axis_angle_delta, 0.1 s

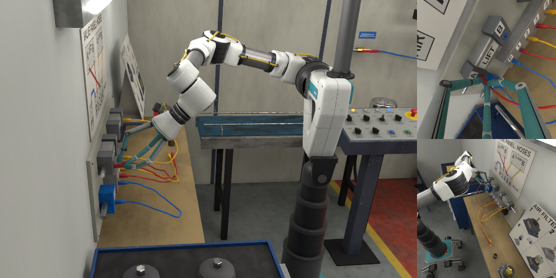R 642 243 1107, 71 10 -69, -69 -9 -72, 9, tips 0 -18 199, 6 6 197, -5 5 197. Base. Camera 427 1265 1656, -2 -91 -41, -100 0 4

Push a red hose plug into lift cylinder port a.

position: 1.7 0.0 0.2; rotation: 0.21 -0.98 0.00 0.7; gripper: 1.5; thumb: 0.0 0.0 0.0; index: -1.6 -1.1 -0.7; middle: 1.6 -1.0 -0.7
base: 0.0 0.0 0.0
